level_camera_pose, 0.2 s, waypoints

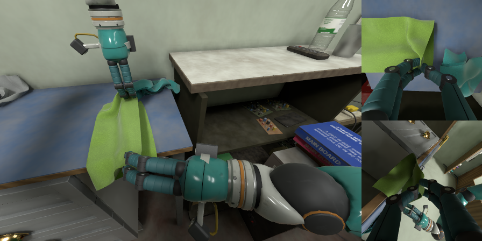R -78 193 119, -96 10 24, -24 -72 -65, 0, tips 0 -5 146, 12 3 147, -12 3 147. L -145 171 328, 0 100 1, -24 -1 97, 0, tips 0 3 146, 12 -8 147, -12 -7 148. Base. Head 0 40. Camera 1053, 0 64 77, 100 0 0
R480548280404510524476428435000t500500500i500500500m500500500 L464543332500600501476499597000t500500500i500500500m500500500 B500500500 E500500

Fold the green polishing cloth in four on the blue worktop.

R483555280t500522488i500482491m500485492 L467548333501600501476499597000t500481489i500516493m500519491
